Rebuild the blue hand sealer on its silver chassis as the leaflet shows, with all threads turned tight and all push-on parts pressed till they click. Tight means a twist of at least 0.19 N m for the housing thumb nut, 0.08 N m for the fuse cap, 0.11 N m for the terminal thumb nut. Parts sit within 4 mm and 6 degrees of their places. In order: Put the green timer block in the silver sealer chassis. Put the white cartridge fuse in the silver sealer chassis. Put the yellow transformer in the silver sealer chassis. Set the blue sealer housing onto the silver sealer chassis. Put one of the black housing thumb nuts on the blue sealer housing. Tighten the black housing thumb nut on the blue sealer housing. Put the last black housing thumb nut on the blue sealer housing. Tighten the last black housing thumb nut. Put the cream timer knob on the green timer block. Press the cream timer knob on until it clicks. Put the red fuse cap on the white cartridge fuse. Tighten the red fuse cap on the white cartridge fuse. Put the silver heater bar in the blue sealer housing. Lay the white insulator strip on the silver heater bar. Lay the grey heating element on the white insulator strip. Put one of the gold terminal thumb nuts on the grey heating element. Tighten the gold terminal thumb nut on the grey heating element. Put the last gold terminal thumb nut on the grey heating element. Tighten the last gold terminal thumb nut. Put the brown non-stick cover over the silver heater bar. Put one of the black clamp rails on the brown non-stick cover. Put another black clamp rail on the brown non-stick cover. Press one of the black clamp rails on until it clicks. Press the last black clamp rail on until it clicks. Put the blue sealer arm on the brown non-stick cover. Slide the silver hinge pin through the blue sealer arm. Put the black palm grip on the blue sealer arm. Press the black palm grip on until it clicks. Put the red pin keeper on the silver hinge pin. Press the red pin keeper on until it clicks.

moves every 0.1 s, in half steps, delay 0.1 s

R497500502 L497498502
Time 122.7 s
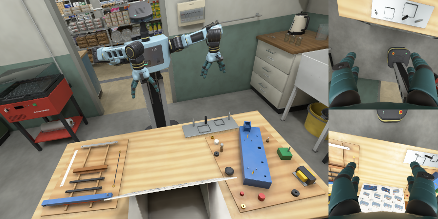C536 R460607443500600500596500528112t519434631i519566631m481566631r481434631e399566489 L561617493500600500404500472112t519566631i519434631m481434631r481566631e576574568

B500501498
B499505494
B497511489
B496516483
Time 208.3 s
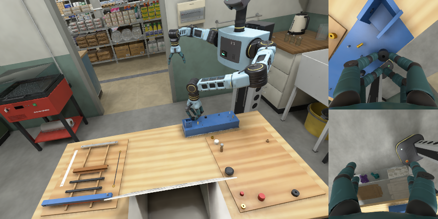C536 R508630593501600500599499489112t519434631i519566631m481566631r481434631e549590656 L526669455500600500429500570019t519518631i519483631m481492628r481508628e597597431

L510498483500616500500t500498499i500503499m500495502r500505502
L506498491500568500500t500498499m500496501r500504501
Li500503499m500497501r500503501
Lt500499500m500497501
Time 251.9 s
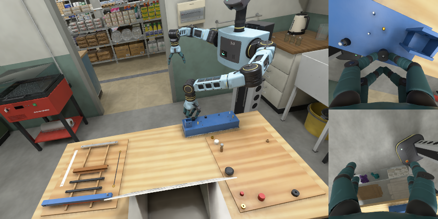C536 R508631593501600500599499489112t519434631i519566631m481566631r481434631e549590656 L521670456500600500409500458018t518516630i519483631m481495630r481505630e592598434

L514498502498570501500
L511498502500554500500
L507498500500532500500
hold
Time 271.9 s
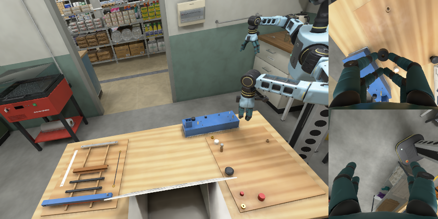C536 R659630599501600500559499419112t519434631i519566631m481566631r481434631e733590612 L585650424500600499472499404018t518516630i519482631m481495627r481507627e645595373

L473522630501494502500
L474534622501494502500
L476544611
L478552600503496500500
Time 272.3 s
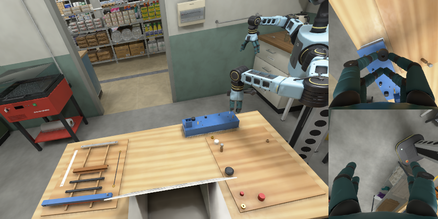C536 R659630599501600500559499419112t519434631i519566631m481566631r481434631e733590612 L581654444500600499475499403018t518516630i519482631m481495627r481507627e628593381

L483552583e435502559
L486548568501496502500e448504554
L490538550e462498539
L494528535501498502500e475500529
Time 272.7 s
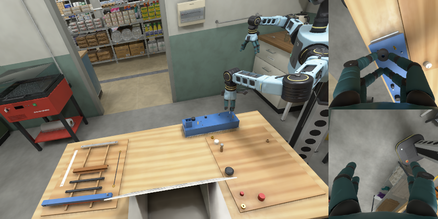C536 R659630599500600500559499419112t519434631i519566631m481566631r481434631e733590612 L577662457500600499477499403018t518516630i519482631m481495627r481507627e617594391

Le486502518
L499508508t500489496i500520492m500506497r500493497
L500502503t500493498i500513495m500499500r500499500
Lt500495498i500511496m500498501r500502501
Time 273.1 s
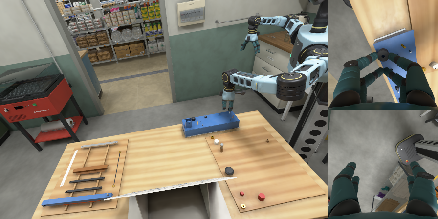C536 R659630599501600500559499419112t519434631i519566631m481566631r481434631e733590612 L577664460500600500478500403018t518517630i519482631m481495627r481507627e613594395

hold
hold
L502500499i500510497
L502502496501500502500
L502506496
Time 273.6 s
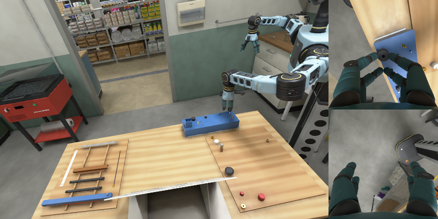C536 R659630599501600500559499419112t519434631i519566631m481566631r481434631e733590612 L577665461500600500478500403019t518517630i519482631m481493628r481509628e613594395

L502508496503500500500
L500512497
L500516497
L502518499
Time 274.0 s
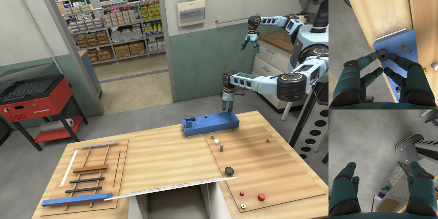C536 R659630599500600500559499419112t519434631i519566631m481566631r481434631e733590612 L577666460500600501478501403019t518517630i519482631m481493628r481509628e614595394

L502518499
L502514499
L502510499
hold
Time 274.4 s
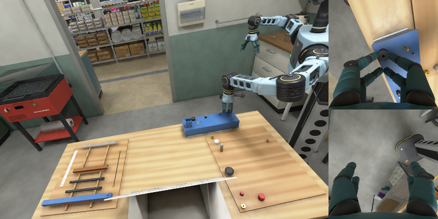C536 R659630599501600500559499419112t519434631i519566631m481566631r481434631e733590612 L576669460500600501478501403019t518517630i519482631m481493628r481509628e613595395

hold
hold
hold
L505500506500546500500
L510500513500592500500
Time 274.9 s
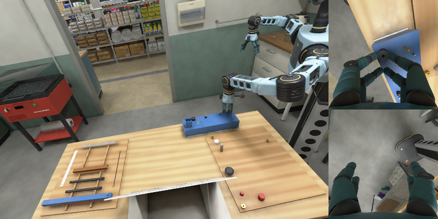C536 R659630599500600500559499419112t519434631i519566631m481566631r481434631e733590612 L577669460500600501477501403019t518517630i519482631m481493628r481509628e613596395

L513500518500632500500
L518500517501648502500t500493498i500513495m500502499r500498499e491496512
L522500513501652502500t500491498i500516494m500504498r500495498
L524500509501654502500t500490497i500518493m500506497r500493497
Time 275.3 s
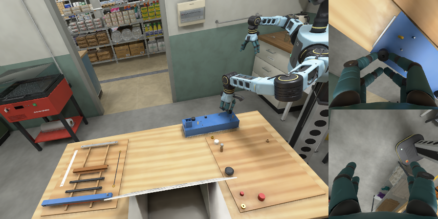C536 R659630599501600500559499419112t519434631i519566631m481566631r481434631e733590612 L578669463501600501422501437019t518517630i519482631m481493627r481508628e612596396

L525502504500654500500t500488496i500519492m500508496r500492496
L526502498500654500500t500487495i500521491m500509496r500491496
L525500494500654500500t500486495i500522490m500510495r500490495
L524500489500654500500e506494491
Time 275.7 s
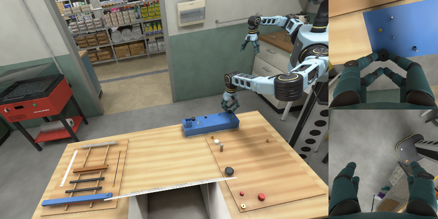C536 R659631600500600500559499419112t519434631i519566631m481566631r481434631e733590612 L582669464501600501401501515018t518517630i519483631m481495627r481506627e612595396

L521500484500654500500
L518500481500654500500
L513500478500654500500
L509500476500654500500
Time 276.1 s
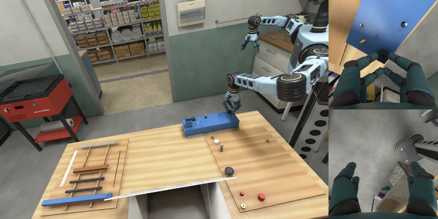C536 R659631599500600500559499419112t519434631i519566631m481566631r481434631e733590612 L585669462501600499444501583018t518517630i519483631m481495627r481506627e614595394

L505500474500654500500
L501502474500648500500
L498502481500610500500
hold
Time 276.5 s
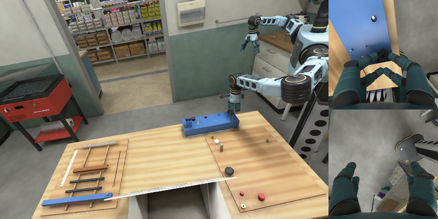C536 R659630599500600500559499419112t519434631i519566631m481566631r481434631e733590612 L586669458500600499521501598018t518517630i519483631m481495627r481506627e616595391

hold
L500500497
hold
hold
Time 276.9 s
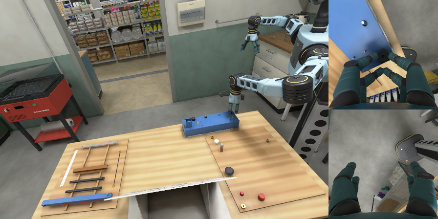C536 R659630599500600500559499419112t519434631i519566631m481566631r481434631e733590612 L586669457500600499539501592018t518517630i519483631m481495627r481506627e617595391

L500500500500494500500t500490496i500517493m500507496r500493496
L501500502500482500500t500497499i500506498m500502499r500498499
L502500509500442500500t500501500i500499500m500499500r500501500e490494510
L502500516500400500500t500503500i500497500m500497500r500503500e487494512
L500500520500364500500t500504500i500495500m500495500r500505500e485494516
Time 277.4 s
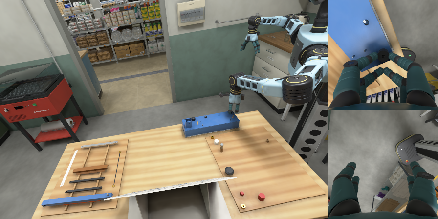C536 R659630599500600500559499419112t519434631i519566631m481566631r481434631e733590612 L586669458500600499531501595020t518518631i519482631m481494627r481507627e617595391

L497500522500348500500r500504500
L494498522500342500500i500498500m500496501r500504501
L490498520500342500500m500492502r500507502
L486498518501342502500m500491503r500509503
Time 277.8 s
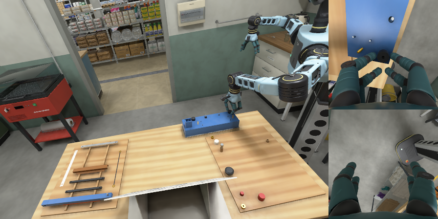C536 R659630599501600500559499419112t519434631i519566631m481566631r481434631e733590612 L585670461501600499457501590028t518522631i519477631m481489627r481512627e614595393

L481498512501340502500m500491503e488498514
L479500508501340502500m500494502r500506502
L477498502501340502500t500501500m500496501
L476498498500340500500
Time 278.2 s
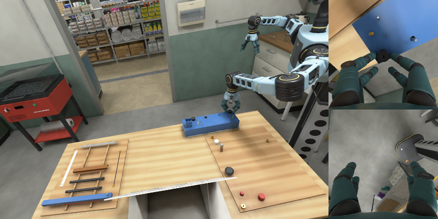C536 R659630599500600500559499419112t519434631i519566631m481566631r481434631e733590612 L582669464501600500404500527029t518522631i519477631m481480630r481520630e613595396

L477498492500340500500
L480498487500340500500r500501500
L482500483500342500500e502498496
L487498480500342500500
